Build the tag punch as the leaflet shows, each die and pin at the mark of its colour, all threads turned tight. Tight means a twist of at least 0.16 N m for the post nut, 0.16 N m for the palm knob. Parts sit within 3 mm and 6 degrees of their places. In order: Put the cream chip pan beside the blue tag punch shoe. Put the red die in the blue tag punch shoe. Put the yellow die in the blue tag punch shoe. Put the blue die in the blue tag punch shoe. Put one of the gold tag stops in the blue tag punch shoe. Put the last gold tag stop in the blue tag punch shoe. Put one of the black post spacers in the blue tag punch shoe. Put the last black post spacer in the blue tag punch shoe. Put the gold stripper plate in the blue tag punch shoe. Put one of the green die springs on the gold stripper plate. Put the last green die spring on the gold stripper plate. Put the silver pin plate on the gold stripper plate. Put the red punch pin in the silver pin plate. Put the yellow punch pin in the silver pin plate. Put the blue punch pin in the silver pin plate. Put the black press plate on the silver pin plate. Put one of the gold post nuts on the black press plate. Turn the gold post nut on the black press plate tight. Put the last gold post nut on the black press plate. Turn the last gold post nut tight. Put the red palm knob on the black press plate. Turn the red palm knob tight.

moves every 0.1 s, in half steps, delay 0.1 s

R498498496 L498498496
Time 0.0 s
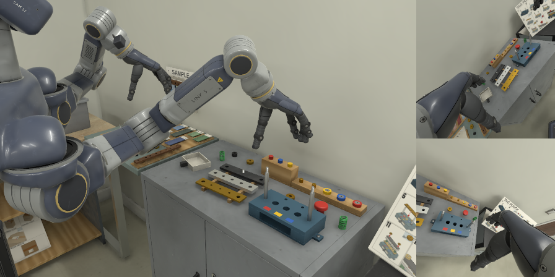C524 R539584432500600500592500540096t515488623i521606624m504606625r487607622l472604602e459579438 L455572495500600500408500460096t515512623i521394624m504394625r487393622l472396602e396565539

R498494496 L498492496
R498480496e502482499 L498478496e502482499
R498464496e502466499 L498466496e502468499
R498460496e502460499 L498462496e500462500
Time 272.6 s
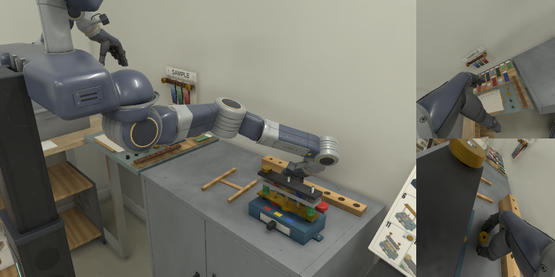C524 R565660489500600500454500589036t515521625i523571626m506573625r490541566l479539559e510583469 L412563560500600499445500416096t515512623i521394624m504394625r487393622l472396602e338560554

Rt500505500i500494500m500495500
Rt500505500i500494500m500495500
Rt500505500i500493500m500495500
Rt500500499i500498500m500495500
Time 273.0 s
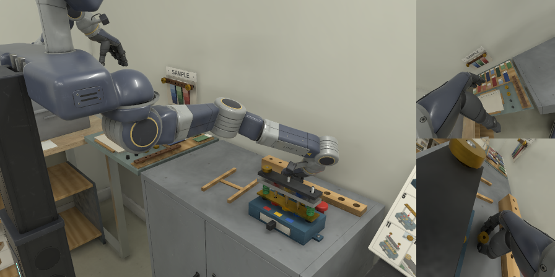C524 R565660489500600500454500589025t515526625i523565626m506567625r490541566l479539559e510583469 L412563560500600499445500416096t515512623i521394624m504394625r487393622l472396602e338560554

Rt500502499i500497499m500499500
Rt501510498i499494498m500498499r500500499l500500499
Rt501517496i499492497m500496497r500500497l500500497
Rt502521495i499490497m500493497
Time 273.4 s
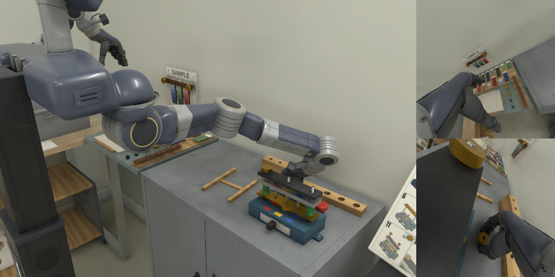C524 R565660489500600500454500589024t515525625i524563626m506564626r490541566l479539559e510583469 L412563560500600499445500416096t515512623i521394624m504394625r487393622l472396602e338560554

Ri499489497r500500497
Rr500500497l501501498
Rt502513496i498491497m500495498l501501498
Rt502513497r500500497l501501498
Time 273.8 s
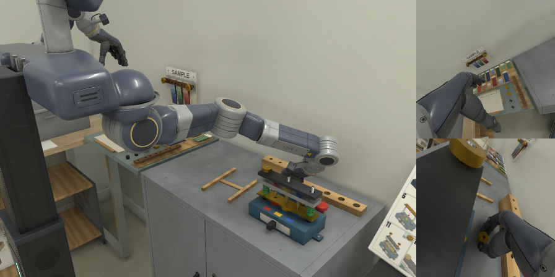C524 R565660489500600500454500589021t515528625i525564626m506564625r490540562l479539556e510583469 L412563560500600499445500416096t515512623i521394624m504394625r487393622l472396602e338560554

Rr500500497l500500498
R499496498l500500498
R499480498r500501497l500500498
R499458498
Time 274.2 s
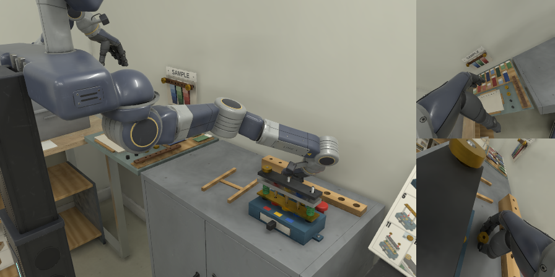C524 R565660489500600500454500589022t515527625i524563626m507564625r490540559l479540553e510583469 L412563560500600499445500416096t515512623i521394624m504394625r487393622l472396602e338560554

R499436498
R499420494r499501498l500501499
R498412483e497450511
R501412468
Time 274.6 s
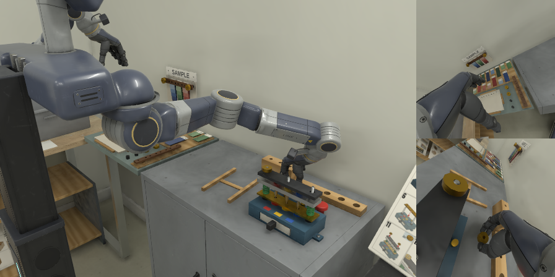C524 R565647489501600500454500589022t515527625i524563626m507564625r490541557l479541552e508576473 L412563560500600499445500416096t515512623i521394624m504394625r487393622l472396602e338560554

R502420449t503516495i498491497r500501499
R506432429t503518495i498490497m499494498
R505446416t503519495i498489497m499493498
R506456409e528478472
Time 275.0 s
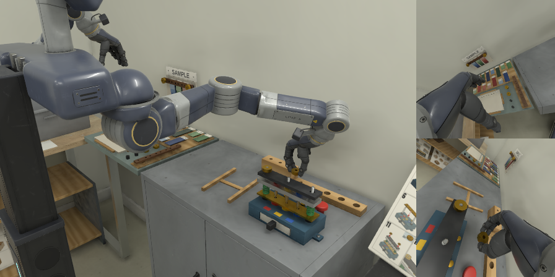C524 R565629478501600500454500589022t516527624i524564626m506564625r490542556l478541551e509567472 L412563560500600499445500416096t515512623i521394624m504394625r487393622l472396602e338560554

R507464406t502518495e530462464
R505468407i498487496m500493497e533450455
R504476417e529450453
R504480430e526456455
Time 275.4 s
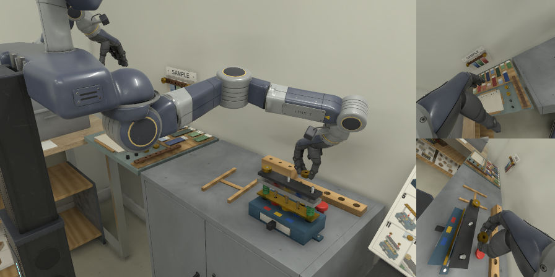C524 R567622460501600500454500589021t516528625i524564626m506564625r490543556l478541551e515559465 L412564560500600499445499416096t515512623i521394624m504394625r487393622l472396602e338560554

R502492449e519478467
R501502468t501516496i499489497m500495498e512494480
Rt501513496i499490497m500496498e506498490
R498500496
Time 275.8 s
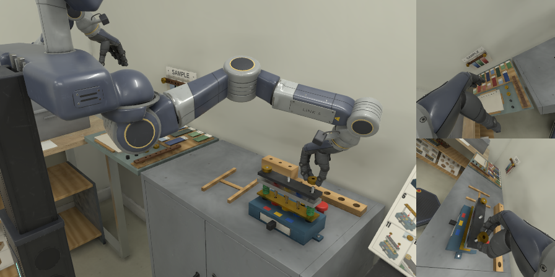C524 R568619447500600500454500589021t516528625i524564626m506563625r490543556l478541551e519553458 L412563560500600499445500416096t515512623i521394624m504394625r487393622l472396602e338560554

hold
Rm500496499
hold
hold
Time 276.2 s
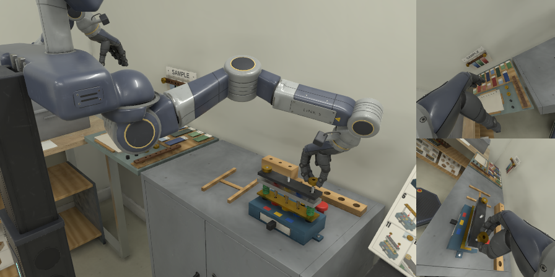C524 R568619446500600500454500589022t515527624i524564626m506564625r490543556l478541551e519552457 L412563560500600499445500416096t515512623i521394624m504394625r487393622l472396602e338560554

hold
hold
hold
R500498500
hold
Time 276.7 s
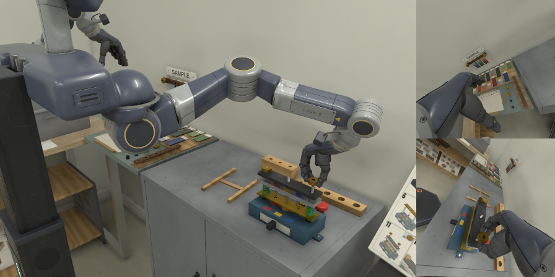C524 R568619446500600500454500589022t515527624i524564626m506564625r490543556l478541551e519553458 L412563560500600499445500416096t515512623i521394624m504394625r487393622l472396602e338560554

hold
hold
R497502499
R497506499
R497508499
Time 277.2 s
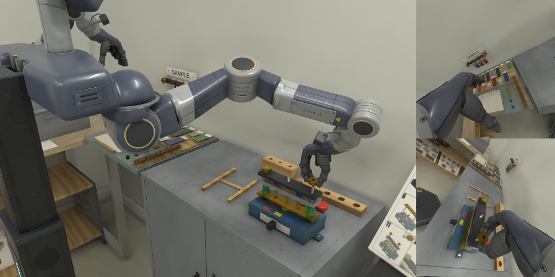C524 R568619446500600500454500589022t515527624i524564626m506564625r490543556l478541551e519553458 L412563560500600499445500416096t515512623i521394624m504394625r487393622l472396602e338560554

R499508498
R499510498
R499510498
R499510498
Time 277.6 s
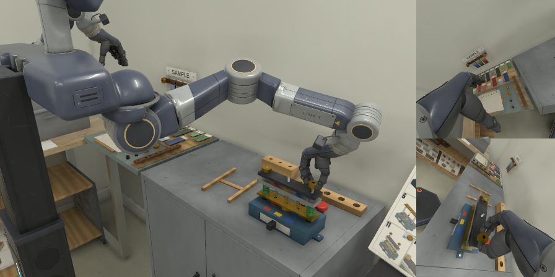C524 R568622446500600500454500589022t515527624i524564626m506564625r490543556l478541551e519554458 L412563560500600499445500416096t515512623i521394624m504394625r487393622l472396602e338560554

R499508498
R499506498
hold
Rt502515496i498490497
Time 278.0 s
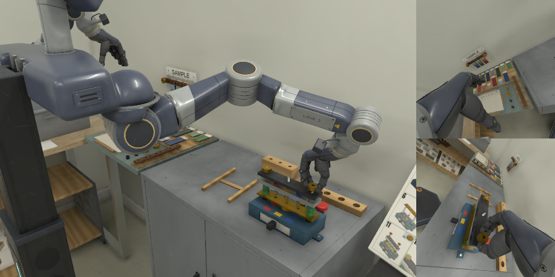C524 R568624446500600500454500589022t515527624i524564626m506563625r490543556l478541551e519555458 L412563560500600499445500416096t515512623i521394624m504394625r487393622l472396602e338560554

Rt502514497
hold
Rt502516496i498489497m500495498
Rt502518495
R499500498500506500500t502519494i498488496m500494497
R499500498500534500500m500495498
R499500498500564500500t502516496i498489497e481472519
R497500499500576500500t502513497i498491497m500497499
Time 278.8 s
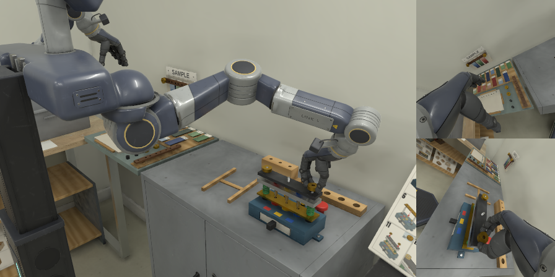C524 R568624446500600500464500593021t515527624i525563626m506563625r490543556l478541551e519554459 L412563560500600499445500416096t515512623i521394624m504394625r487393622l472396602e338560554

R497500499500572500500t502510498i498493498m500498499
R499500498500544500500t501504499i499498499m500499499
Rt501500500i500501500m500501500
R499500498500502500500t501499500i501502500m500502500
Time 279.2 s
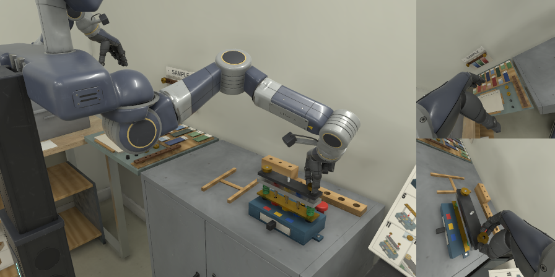C524 R568624446500600500512500599023t514526625i524563626m506564625r490543556l478541551e514550464 L412563560500600499445500416096t515512623i521394624m504394625r487393622l472396602e338560554

Rt501498500i500504500m500503500
Rt501497500i500505500m500504500
Rt501491500i500511500m500509501r500500503l500500503
Rt500493500i500509500r500499504l500499503
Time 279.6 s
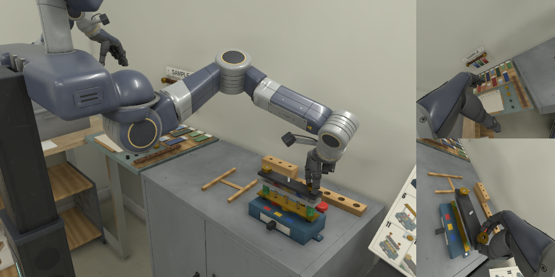C524 R568624446500600500513500599029t515523625i524567626m506567625r490543556l478541551e513549464 L412563560500600499445500416096t515512623i521394624m504394625r487393622l472396602e338560554

Rt500496500i499506500r500498507l501498506
Rm500503500r500499504l501498504
Rt500501500r500500504l500500503
Rr500500502l500500502
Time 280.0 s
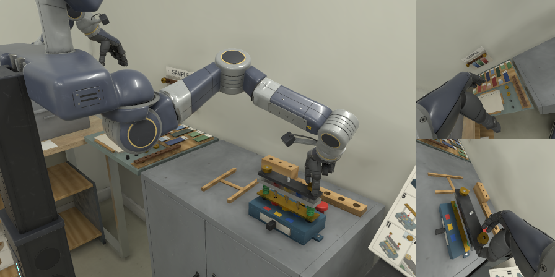C524 R568624446500600500513500599043t515517625i524576626m506575626r490541562l479539557e513549464 L412563560500600499445500416096t515512623i521394624m504394625r487393622l472396602e338560554

Rr500500502
Rr500500502
Rr500500502l500500501
Rr500499501
Rr500499501
R498500501
R499500512
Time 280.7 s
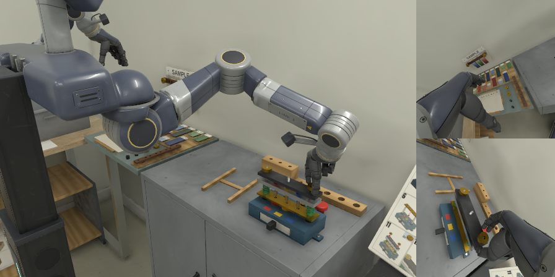C524 R568624446500600500513500599043t515518625i524576626m506576625r490540566l478539559e513549464 L412563560500600499445500416096t515512623i521394624m504394625r487393622l472396602e338560554

R498500522e491494509
R491500521
R483500516
R483500516t500506500
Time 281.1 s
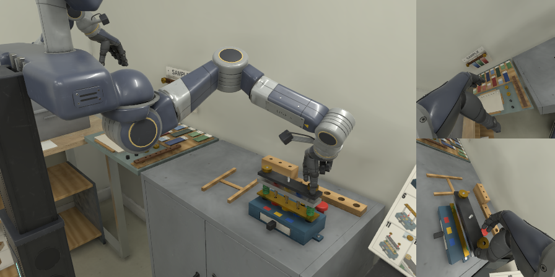C524 R567624450500600500513500599047t515514625i524576626m506576625r490540566l478539559e512549466 L412563560500600499445500416096t515512623i521394624m504394625r487393622l472396602e338560554

R489498522t500507499
R497498524t500508499
R506498524t499509499
R513498520t497509499
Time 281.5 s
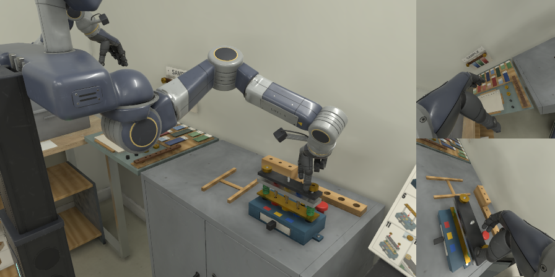C524 R565624454499600500513501599046t518515625i524576626m506576625r490540566l478539559e509548469 L412563560500600499445500416096t515512623i521394624m504394625r487393622l472396602e338560554

R520498512t495508499
R524500503t494505499
R526500493t493501500
R523500483t494497500e517502482
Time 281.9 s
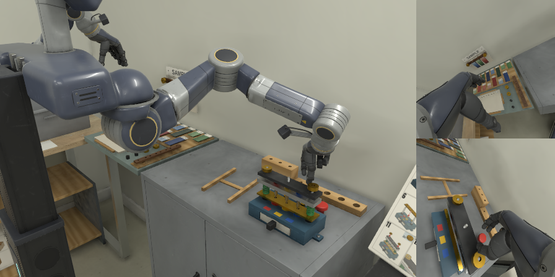C524 R569624457500600500513500599035t516526623i524576626m506576625r490540566l478539559e509549469 L412564560500600499445499416096t515512623i521394624m504394625r487393622l472396602e338560554

R516500478t497495501
R508500473t498492501
R499502473t500491501
R490502473t502489501
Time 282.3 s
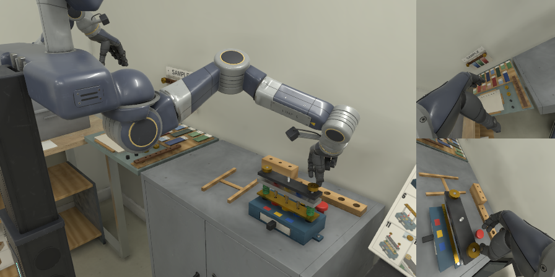C524 R572624454500600500513500599034t510526623i524576626m506576625r490540566l478539559e512550466 L412563560500600499445500416096t515512623i521394624m504394625r487393622l472396602e338560554

R484502474t504488501
R476500481t507490501
R472498490t509494501
R474498502t508499501
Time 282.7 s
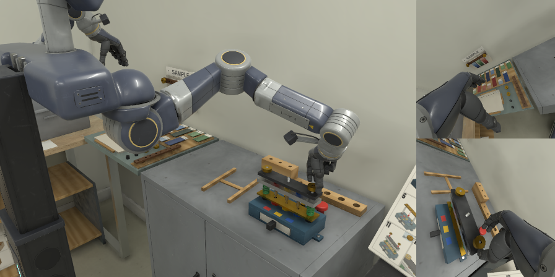C524 R569624449500600500513500599048t512513624i524576626m506576625r490540566l478539559e513550465 L412563560500600499445500416096t515512623i521394624m504394625r487393622l472396602e338560554

R478500509t505501501e486490512
R485500515t502504500
R491500518t499505500
R498498517t497506500
